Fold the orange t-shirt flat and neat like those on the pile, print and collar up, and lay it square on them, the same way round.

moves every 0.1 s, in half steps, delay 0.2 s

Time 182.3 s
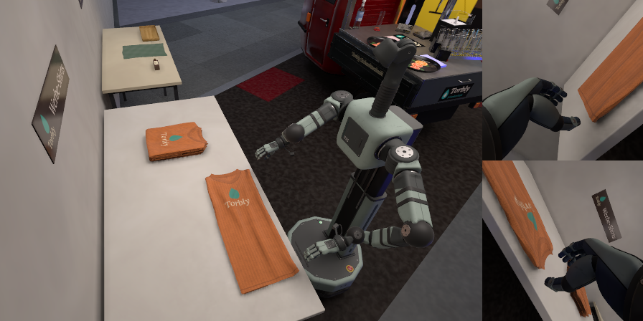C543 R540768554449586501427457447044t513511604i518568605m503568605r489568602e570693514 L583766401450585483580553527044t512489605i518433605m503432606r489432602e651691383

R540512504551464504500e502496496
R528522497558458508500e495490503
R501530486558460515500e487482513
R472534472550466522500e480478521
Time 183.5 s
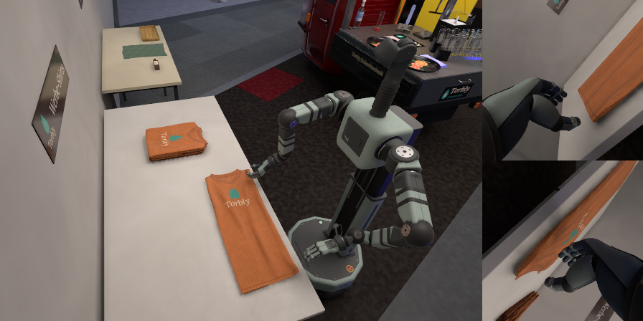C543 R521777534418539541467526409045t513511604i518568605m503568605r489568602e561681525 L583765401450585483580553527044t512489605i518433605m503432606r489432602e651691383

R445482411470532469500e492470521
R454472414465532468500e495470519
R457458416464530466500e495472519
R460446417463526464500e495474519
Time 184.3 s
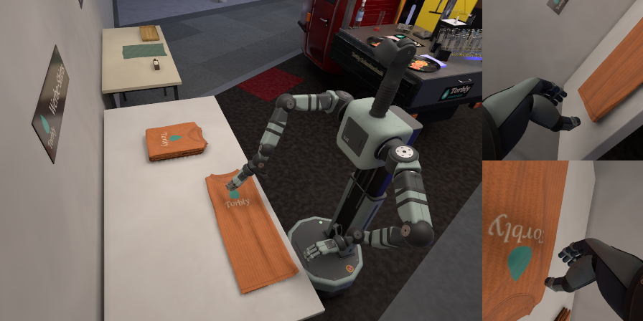C543 R500764497463584540440512421045t513511604i518568605m503568605r489568602e558667535 L583766401450585483580553527044t512489605i518433605m503432606r489432602e651691383

R483416452468510473500e499484514
R487418459471508475500e501486513
R490422467473506479500
R494430474476504484500
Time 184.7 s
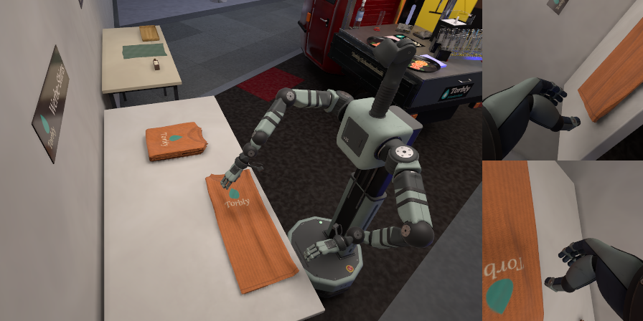C543 R497747484485597520435505424045t513511604i518568605m503568605r489568602e558662539 L583766401450585483580553527044t512489605i518433605m503432606r489432602e652691383

R496440481480502486500
R499450487484500489500
R499462491489500493500
R501478497492500495500
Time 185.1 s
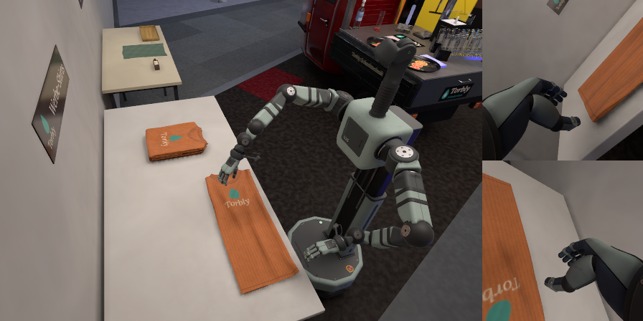C543 R495733478497600505433501426045t513511604i518568605m503568605r489568602e558659542 L583766401450585483580553527044t512489605i518433605m503432606r489432602e651691383

R501490502
hold
hold
hold
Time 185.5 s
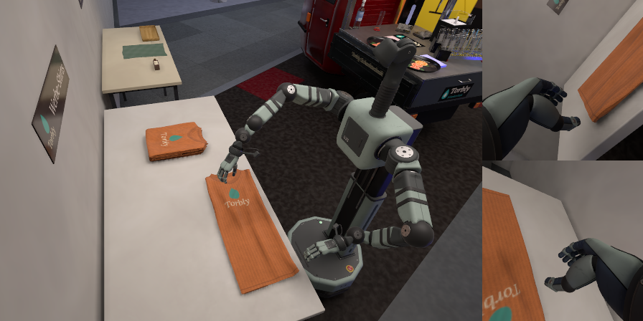C543 R495729476500600500433500425045t513511604i518568605m503568605r489568602e558657543 L583766401450585483580553527044t512489605i518433605m503432606r489432602e651691383

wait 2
L497498506502502499500
L487498517504506500500
L473500532508512502500
L460500547511516503500
L449500560516520500500
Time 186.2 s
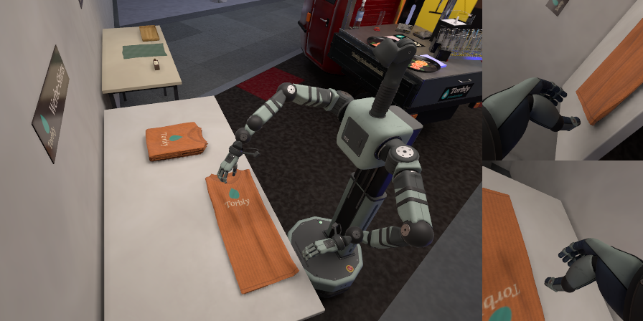C543 R495729476500600500433500425045t513511604i518568605m503568605r489568602e558657543 L581766403449585487581552525044t512489605i518433605m503432606r489432602e651690383

L443500573520524498500
L439500582520528495500e447486513
L439500589522530490500e446484515
L441500593521530485500e438476520
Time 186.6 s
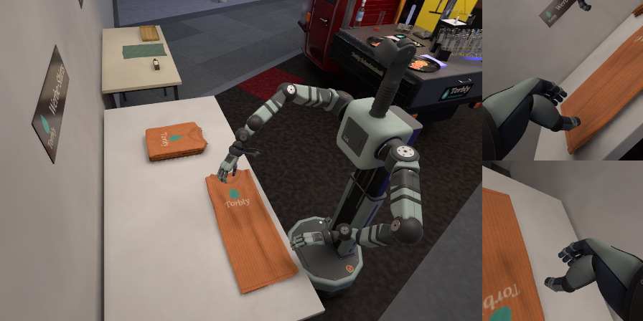C543 R495729476500600500433500425045t513511604i518568605m503568605r489568602e558657543 L567766419449586508586549517044t512489605i518433605m503432606r489432602e640688385

L446500590520528479500e426468528
L450498585517524474500
L454496576514520469500
L460494566509514464500
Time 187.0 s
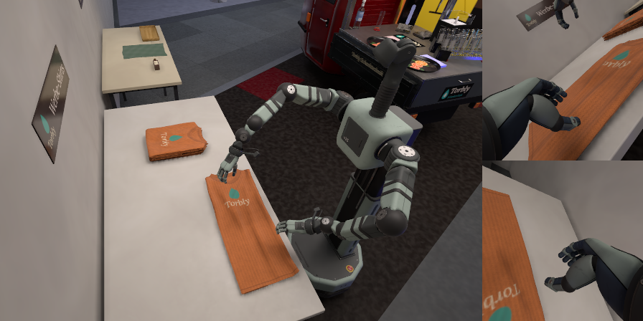C543 R495729476500600500433500425045t513511604i518568605m503568605r489568602e558657543 L557767436463588528593537507044t512489605i518433605m503432606r489432602e629684389

R504498502 L465492551503506459500
L465484535496496458500e436442556
L466476520491486461500e440436563
L469468507486478464500e446436569
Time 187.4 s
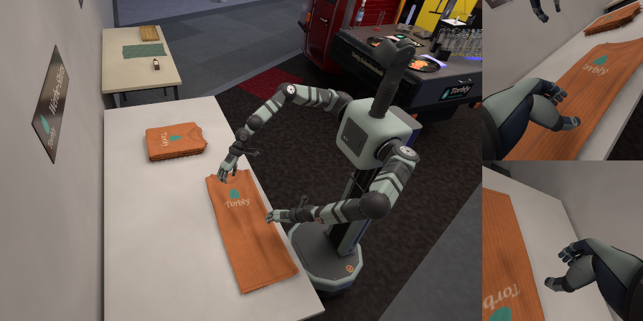C543 R495729476500600500433500425045t513511604i518568605m503568605r489568602e558657543 L549766449490593536599511500044t512489605i518433605m503432606r489432602e615674398

L471458494482470469500e456438570
L471448487479462475500
L474440483477458481500
L476434479476456486500
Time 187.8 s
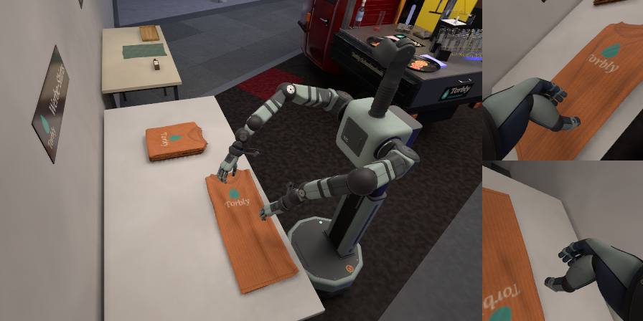C543 R495729477500600500433500425045t513511604i518568605m503568605r489568602e558657543 L541757449508597524597487522044t512489605i518433605m503432606r489432602e603657414

L481430479475456494500
L486430480478456499500
L492432482481458504500
L494438485482464506500
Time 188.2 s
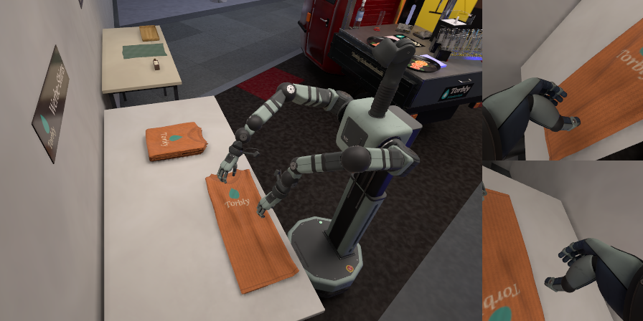C543 R495729477500600500433500425045t513511604i518568605m503568605r489568602e558657543 L537745445508599512586486549044t512489605i518433605m503432606r489432602e600649425

L498446489485470506500
L500458493488476507500
L500470496492484507500
L501482497495490503500
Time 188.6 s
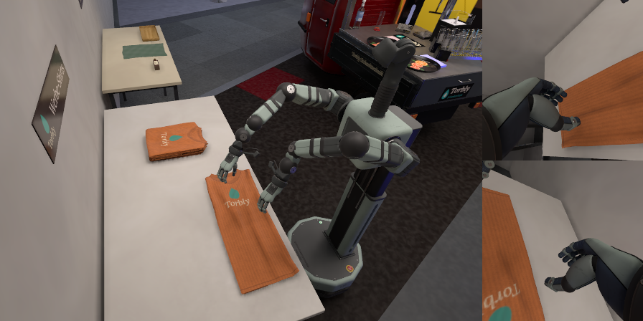C543 R495729477500600500433500425045t513511604i518568605m503568605r489568602e558657543 L535732442502600503571496570044t512489605i518433605m503432606r489432602e599642434

L502492499498496501500
hold
hold
hold
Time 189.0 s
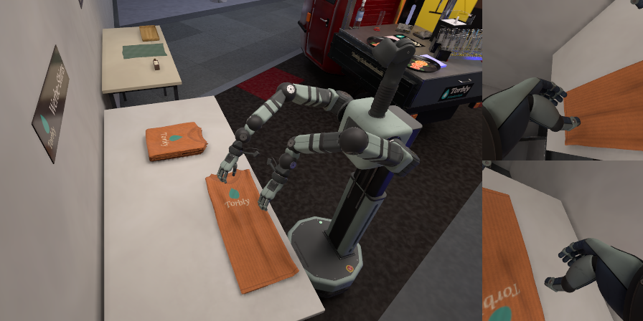C543 R495729477500600500433500425045t513511604i518568605m503568605r489568602e558657543 L534729441500600500567500575044t512489605i518433605m503432606r489432602e599641438

hold
R503498501
B500497503
B500491508
B500484514
B500479519
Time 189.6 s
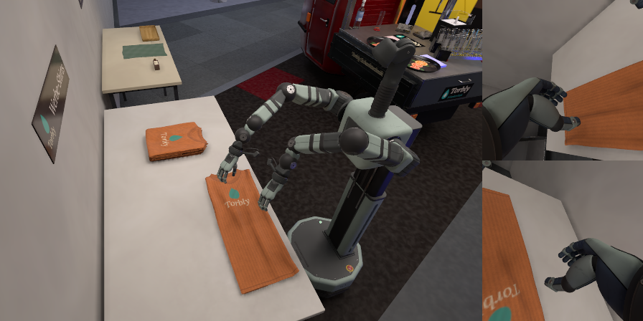C543 R495729476500600500434500425045t513511604i518568605m503568605r489568602e558657543 L535729441500600500566500575044t512489605i518433605m503432606r489432602e599641438

L501498506 B501473524
B501467529
B502462534
B502458538
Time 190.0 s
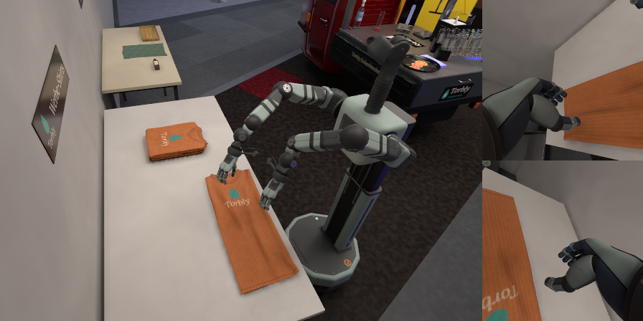C543 R494729475500600500439500421045t513511604i518568605m503568605r489568602e552657546 L536729443500600500561500579044t512489605i518433605m503432606r489432602e601641445

B502453543
B502448547
B503444550
B503441553
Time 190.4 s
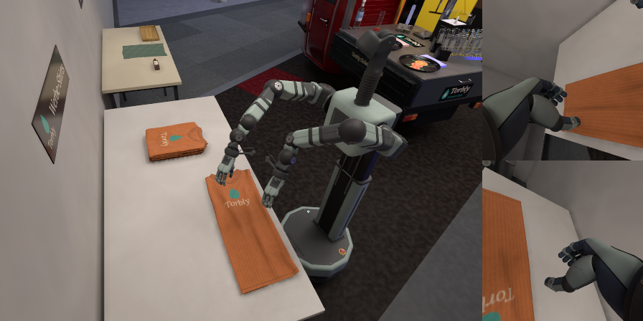C543 R493729473500600500448500415045t513511604i518568605m503568605r489568602e544657549 L538729445500600500552500585044t512489605i518433605m503432606r489432602e602641452

B504438556
B504436558
B504434560
B504433560
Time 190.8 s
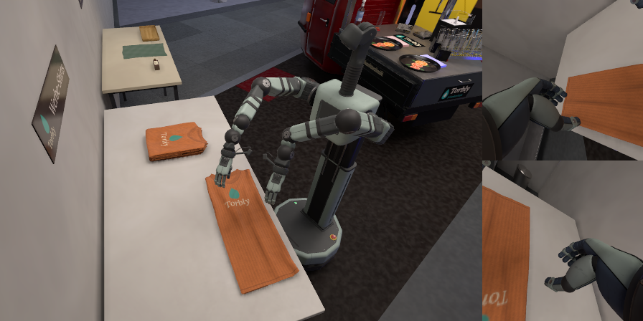C543 R491729470500600500462500407045t513511604i518568605m503568605r489568602e530657554 L540729450500600500538500593044t512489605i518433605m503432606r489432602e602641467

B505431562
B505431562
B504432562
B504432561
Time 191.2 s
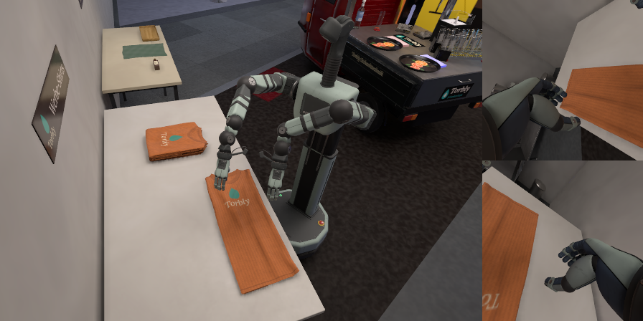C543 R489729466500600500482500402045t513511604i518568605m503568605r489568602e508657555 L541729456500600500518500598044t512489605i518433605m503432606r489432602e598641487

B504433560
B504435559
B504438556
B504440554
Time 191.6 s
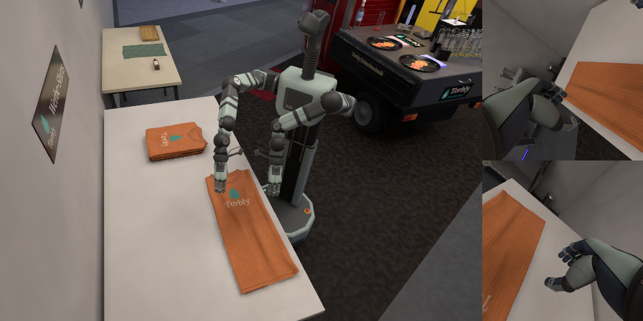C543 R488729462500600500498500400045t513511604i518568605m503568605r489568602e495657554 L541729461500600500502500600044t512489605i518433605m503432606r489432602e594641498

B503444551
B502448548
B502452544
B502456539
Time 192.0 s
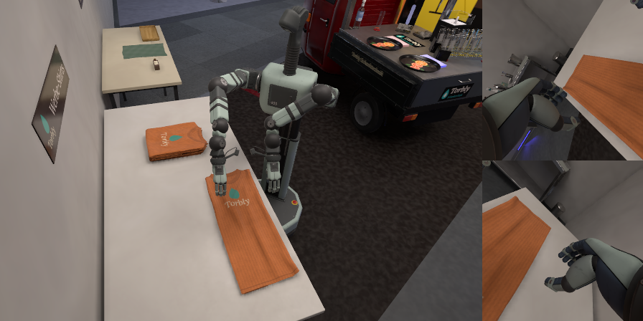C543 R488729458500600500513500401045t513511604i518568605m503568605r489568602e481657550 L541729465500600500487500599044t512489605i518433605m503432606r489432602e587641511

B502461535
B501466531
B501472526
B500477520
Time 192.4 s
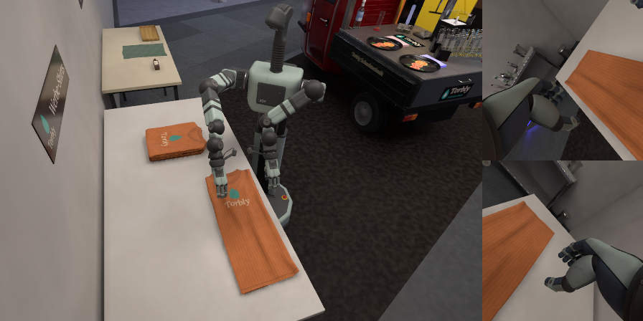C543 R488729456500600500524500403045t513511604i518568605m503568605r489568602e470657546 L540729469500600500476500597044t512489605i518433605m503432606r489432602e580641520

B500483515
B500489510
hold
hold
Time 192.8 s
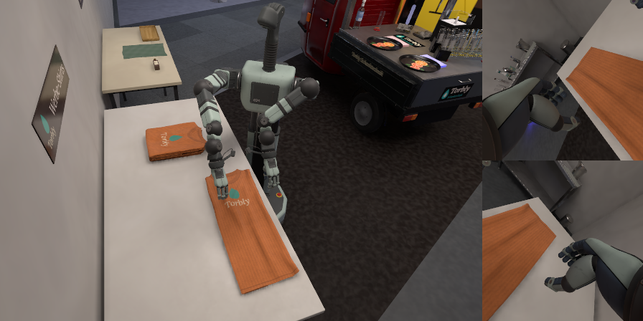C543 R489729455500600500530500405045t513511604i518568605m503568605r489568602e465657543 L539729471500600500470500595044t512489605i518433605m503432606r489432602e576641524

hold
hold
hold
hold
